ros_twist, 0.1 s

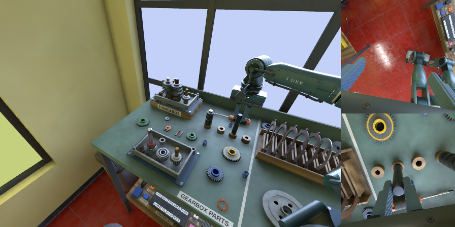R 447 -454 117, 0 0 -100, 78 63 0, 19. L 320 368 270, -1 0 -100, 0 -100 0, 110. Base. Head -20 38. Camera 110 -30 492, 74 -27 -61, -34 -94 0

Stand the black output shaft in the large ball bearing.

right_twist: {linear: {x: -0.001, y: 0.001, z: 0.062}, angular: {x: 0.00, y: 0.00, z: 0.00}}
right_gripper: {position: 0.000}
left_twist: {linear: {x: 0.000, y: 0.000, z: 0.000}, angular: {x: 0.00, y: 0.00, z: 0.00}}
left_gripper: {position: 0.110}
cmd_vel: {linear: {x: 0.000, y: 0.000}, angular: {z: 0.00}}
head: {pan: 0.00, tilt: 0.00}
